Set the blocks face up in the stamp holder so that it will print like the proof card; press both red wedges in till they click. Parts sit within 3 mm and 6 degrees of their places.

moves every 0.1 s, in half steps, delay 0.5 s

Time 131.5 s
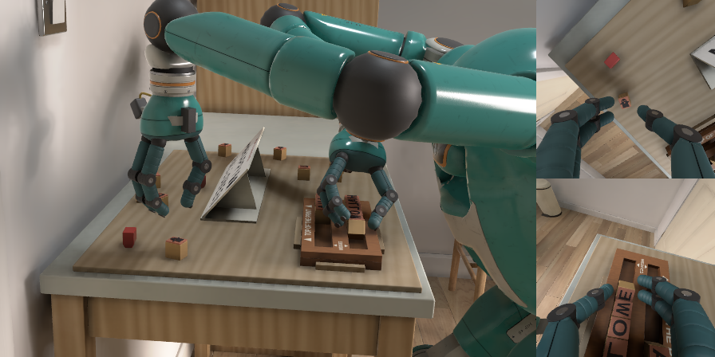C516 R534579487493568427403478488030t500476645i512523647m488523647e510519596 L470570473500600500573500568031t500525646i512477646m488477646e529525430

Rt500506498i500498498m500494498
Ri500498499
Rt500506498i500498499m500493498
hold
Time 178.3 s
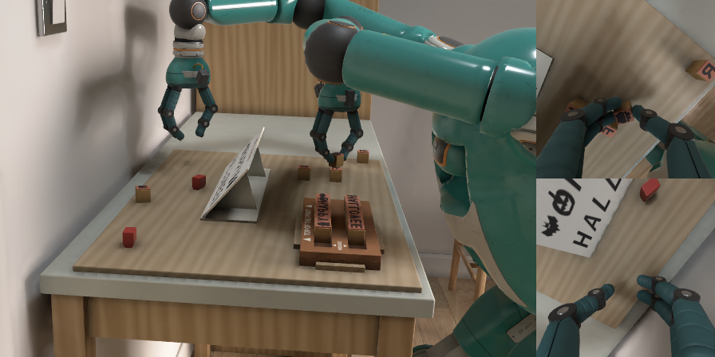C516 R464570589500600500413500450030t500476645i512523646m488523646e525510632 L539578584501600500590500544016t500517646i512487646m488481647e527521511

L479490383491430489500m500505498e494488381
L479492383490430490500t500497499e504488382
L479494383488430492500
L480498384487432490500i500501500
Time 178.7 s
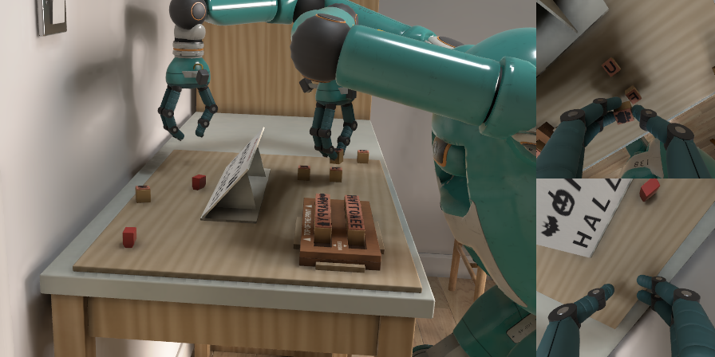C516 R464570589500600500413500450030t500476645i512523646m488523646e525510632 L535572562506600500561496579016t500517646i512486646m488481647e519519486

L480498384487432490500
L479500383486430492500
L479502383484432493500e549490397
L479502386483434492500
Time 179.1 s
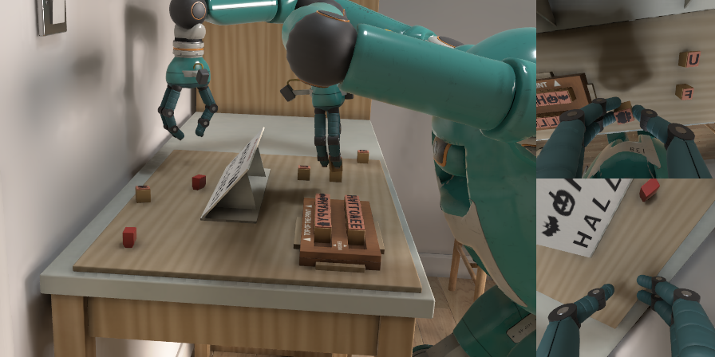C516 R464570589500600500413500450030t500476645i512523646m488523646e525510632 L531570537513599499513499599016t500517646i512486646m488481647e519516460

L480504384481432491500
L479508386481434491500
L481510393481440493500
L484510407483446495500
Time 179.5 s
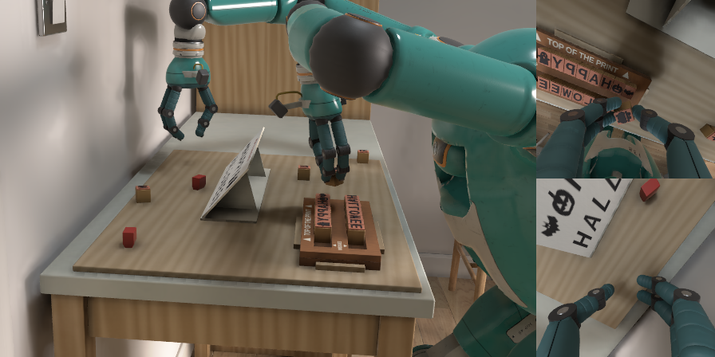C516 R464570589500600500413500450030t500476645i512523646m488523646e525510632 L528570515520598499468508594016t500517646i512486646m488481647e525516442

L489508437487462496500
L494506466493480499500
L497504486
hold
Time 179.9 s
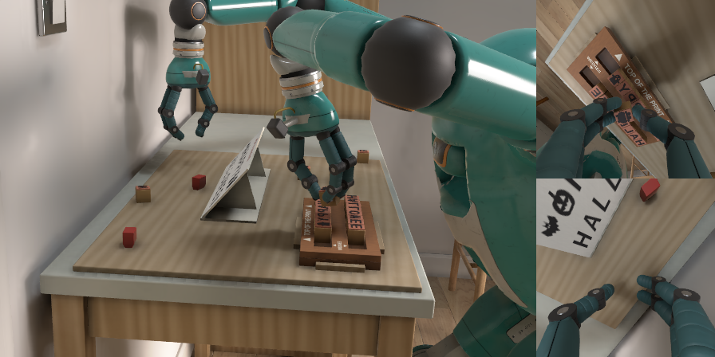C516 R464570589500600500413500450030t500476645i512523646m488523646e525510632 L523571487528596498424523561016t500517646i512487646m488481647e540516419

hold
L501500501499500499500
Le500490503
L499500501
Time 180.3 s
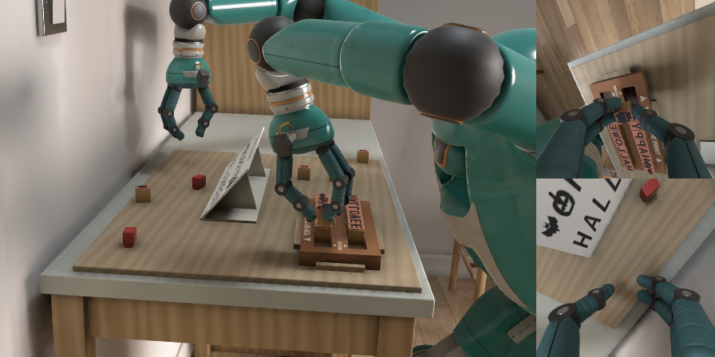C516 R464570589500600500413500450030t500476645i512523646m488523646e525510632 L521573475530595498413529540016t500517646i512487646m488481647e545517414

hold
L500500500
hold
hold
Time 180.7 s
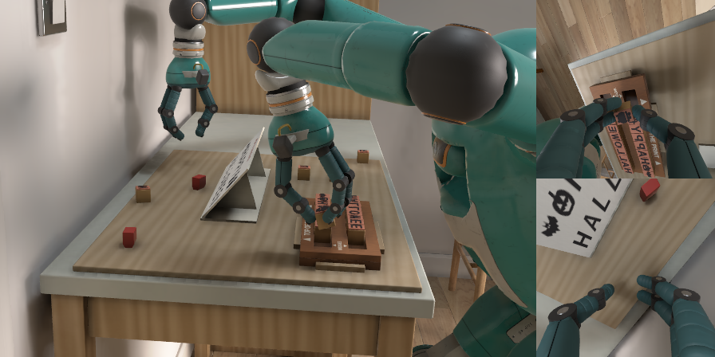C516 R464570589500600500413500450030t500476645i512523646m488523646e525510632 L521573475531595497413529539016t500517646i512487646m488481647e545517414

L497512503501504501500
L497524506504508501500
L499526504
L499520501
L499514501
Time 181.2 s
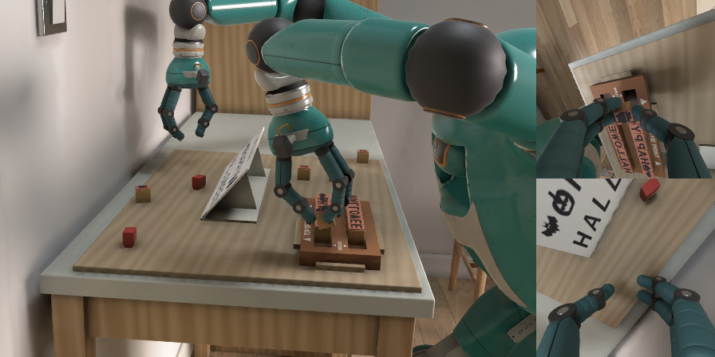C516 R464570589500600500413500450030t500476645i512523646m488523646e525510632 L521573475531595497413530539016t500517646i512487646m488481647e545515415

L497508500
L496502499
L494500500502500504500
L499500501500500514500
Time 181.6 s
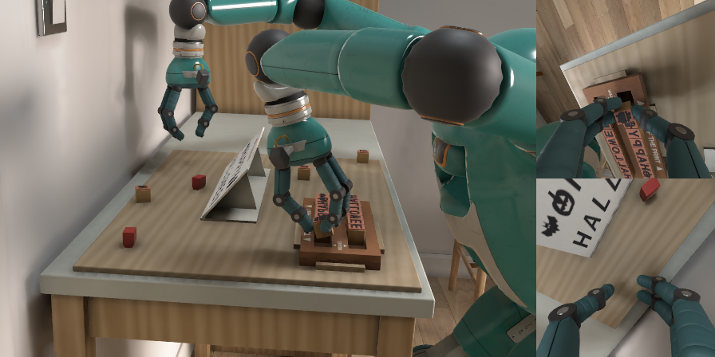C516 R464570589500600500413500450030t500476645i512523646m488523646e525510632 L521578475530595498414528543016t500517646i512487646m488481647e544518415

L504500501502500524500
L507500501504500531500
L508502500505500532500
L509504503503500528500
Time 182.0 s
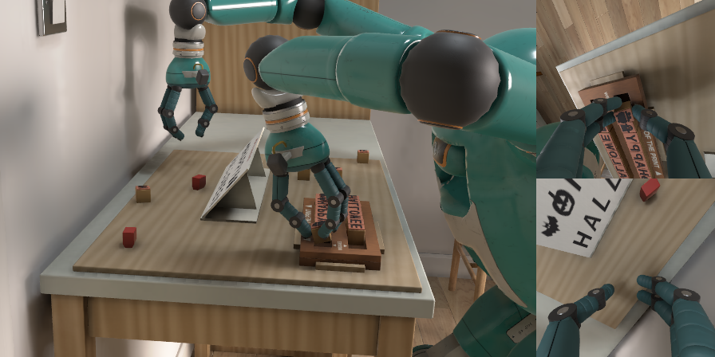C516 R464570589500600500413500450030t500476645i512523646m488523646e525510632 L520578475530595498414528543016t500517646i512487646m488481647e544518415

L509506503502500521500
L506508506500500511500
L503506506
hold
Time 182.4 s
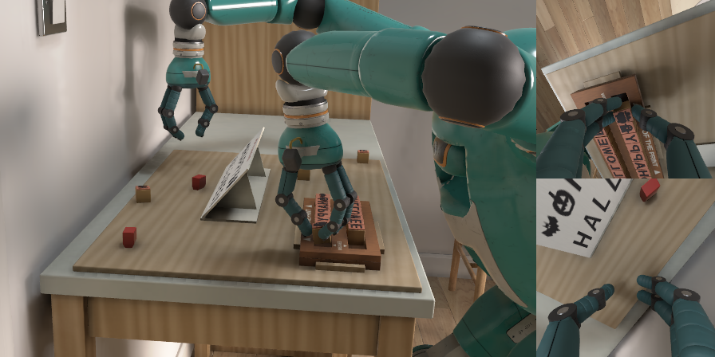C516 R464570589500600500413500450030t500476645i512523646m488523646e525510632 L521579476509600500410508543016t500516646i512487646m488480647e550517410

hold
hold
R498498490 L500502500t500499499m500503499
R495498476 Lt500499500m500501500
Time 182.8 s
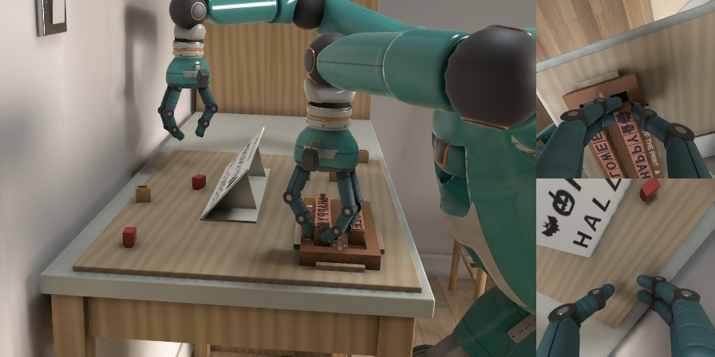C516 R464570589500600500413500450030t500476645i512523646m488523646e525510632 L522580477499600501410499543016t500516646i512487646m488480647e552517408

R489496448500498503500 L500500500t500501500i500498500m500498500
R484496421e470494444 L500498500t500503500i500497500m500497500
R479496400499498501500e464494424 L500492500t500504500i500495500m500496500
R478500390499496501500e461498410 L499486499500502500500t500501500i500499500m500499500
R478504387 L484476496500510500500t500505500i500494501m500496500
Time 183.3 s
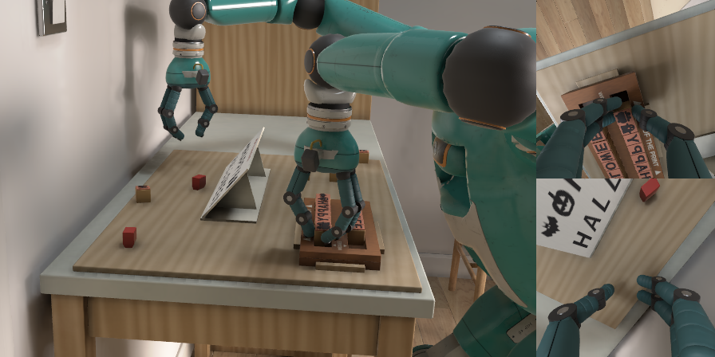C516 R464570588500600500413500450030t500476645i512523646m488523646e524510630 L522580477499600501410499543016t500517646i512487646m488480646e552517408

R478508387500498503500 L466466492500522500500i500494501m500499500
R478516387500498503500 L439464486500544500500
R478520390499496501500 L412470479500562500500i500497500m500501500e476498519
R481524401499496501500 L393480476499574499500e464504526
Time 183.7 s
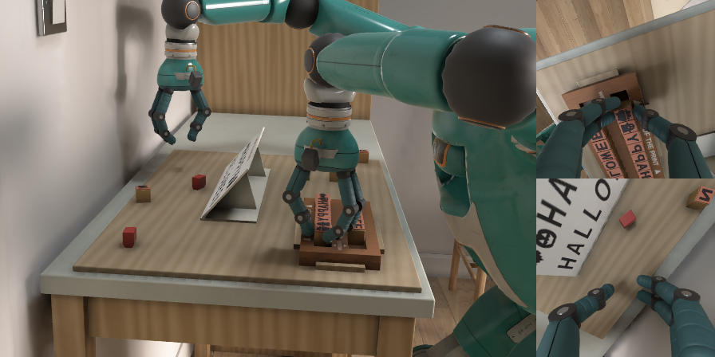C516 R460569573499600500414499449030t500476645i512523646m488523646e519509620 L522579477499600501410499543021t500519646i512484646m488478646e552516408

R483526420 L388488473497578500500i500499500e460508531
R488520449 L393496476499576501500
R495512476 L408498478499566501500
L439500486499546501500
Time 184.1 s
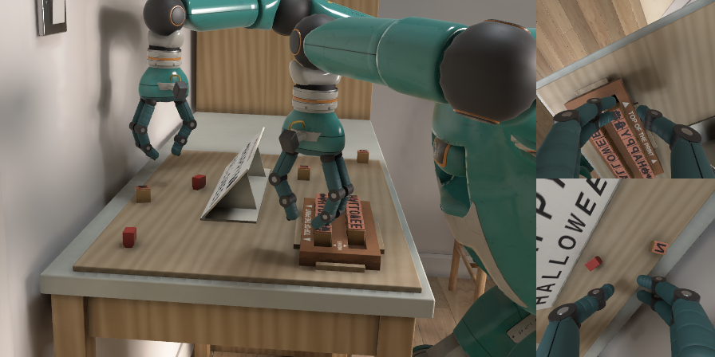C516 R455572545498600500415498447030t500476645i512523646m488523646e511514592 L512572474500600501423499563030t500524646i512478647m488476647e550515411

L466502492499526501500
R500500500 L484502496500512503500
hold
hold
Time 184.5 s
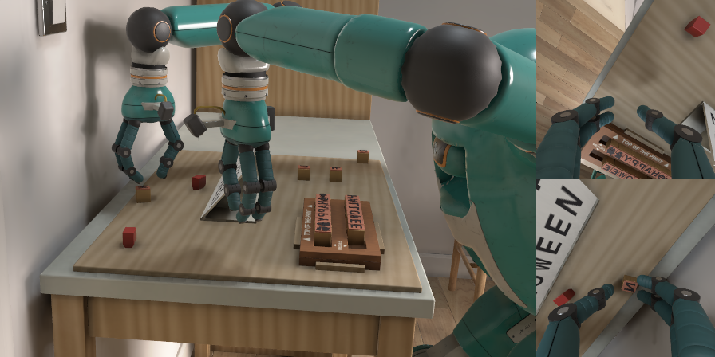C516 R452576531498600499416498446030t500476645i512523646m488523646e511518579 L489570469501600501467500594031t500524646i512477647m488476647e541518418

hold
hold
R494502506500496503500
R489504509499494504500
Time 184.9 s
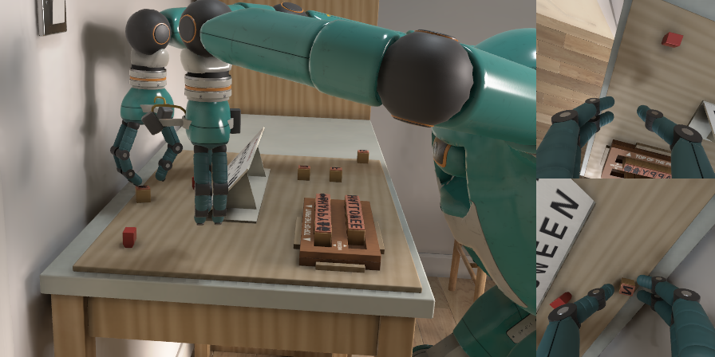C516 R452577530498600499416497446030t500476645i512523646m488523646e511518579 L482570467500600500484500599031t500524646i512477647m488476647e539519419

R493510507
R497516503
R500520500
R501522499
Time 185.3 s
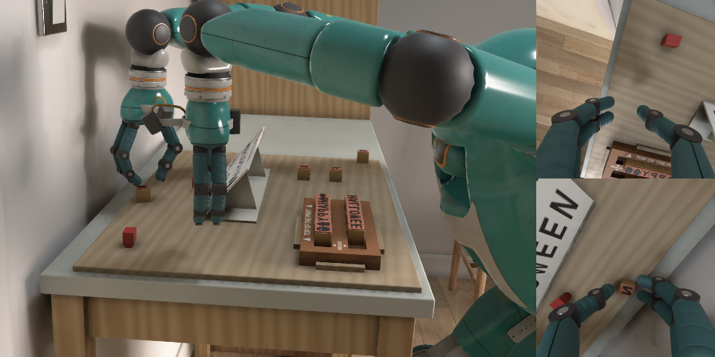C516 R452577530497600499416497445030t500476645i512523646m488523646e511518579 L482570467500600500484500599031t500524646i512477647m488476647e539519419

R500518500
R499512501t500504500i500496500m500497500
R500508500m500496500
Rt500504500i500495500
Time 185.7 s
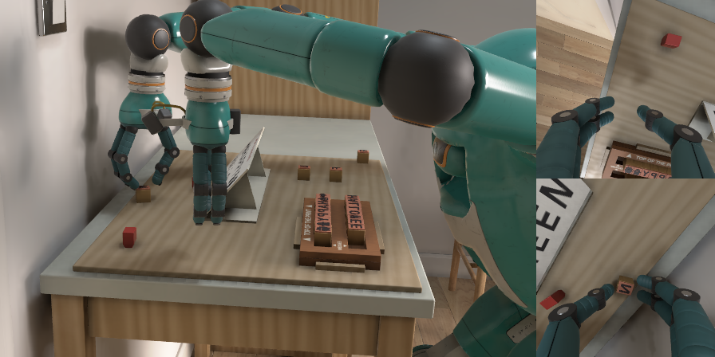C516 R450580532496600498418496443030t500476645i512523646m488523646e510520580 L482570467500600500484500599031t500524646i512477647m488476647e539519419

Rt500504500i500495500m500496500
Rt500504500m500496500
Rt500502500i500499500m500499500
Rt500502499i500499499m500499499
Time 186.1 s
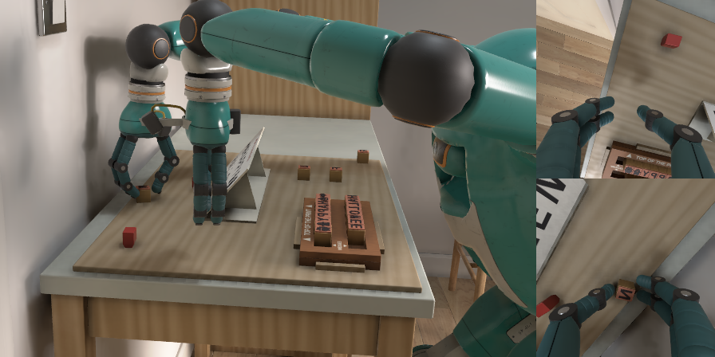C516 R450583532496600498418496443027t500478645i512522646m488522646e510521581 L482570467500600500484500599031t500524646i512477647m488476647e539519419

Rt500504499i500498499m500497499
Rt500503499
R500494500i500499500
R500484500m500496499
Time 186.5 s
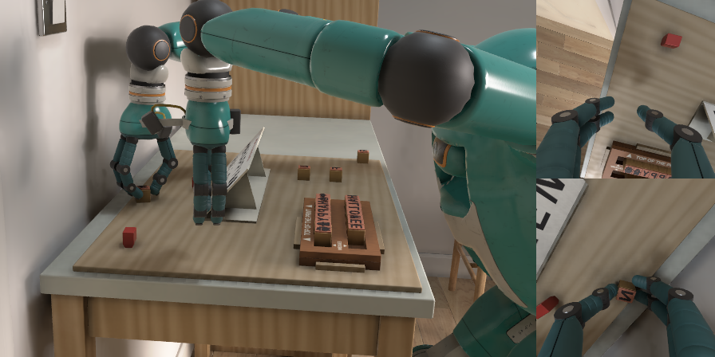C516 R451583531496600498418496443019t500481646i512516646m488519647e510521581 L482570467500600500484500599031t500524646i512477647m488476647e539519419

R506468497e504478498
R515454490500502500500e510464501
R539448474502506504500
R564450459502508507500
